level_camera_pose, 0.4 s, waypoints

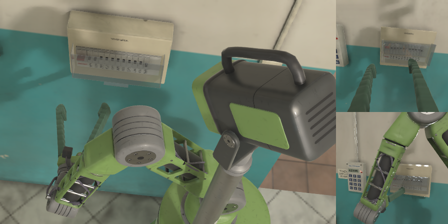R -102 1422 831, 8 17 98, 97 -22 -4, 114. Camera 2724, 9 86 51, 99 -11 0
R475856458508517598597478496114

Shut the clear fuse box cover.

R475856458507518598597478497140
